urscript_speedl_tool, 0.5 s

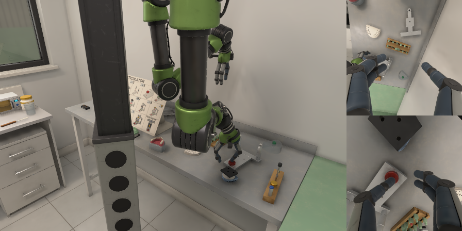R 241 599 856, -3 100 1, -99 -3 10, 39, tips 0 -28 145, 12 28 147, -12 28 147. L 252 307 1128, 0 100 1, 52 0 86, 74, tips 0 46 146, 12 -45 147, -12 -45 147. Base. Camera 639, 0 41 91, 100 0 0

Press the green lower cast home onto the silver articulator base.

speedl(in_tool([0.008, -0.014, -0.098, -0.03, 0.00, -0.05]), a=5) # right
rq_move(89) # right
set_thumb([0.000, -0.018, -0.002]) # right
set_index([0.000, 0.022, 0.000]) # right
set_middle([0.000, 0.022, 0.000]) # right
speedl(in_tool([0.000, 0.000, 0.000, 0.00, 0.00, 0.00]), a=5) # left
rq_move(106) # left
set_thumb([0.000, 0.000, 0.000]) # left
set_index([0.000, 0.000, 0.000]) # left
set_middle([0.000, 0.000, 0.000]) # left
set_base([0.000, 0.000, 0.000])
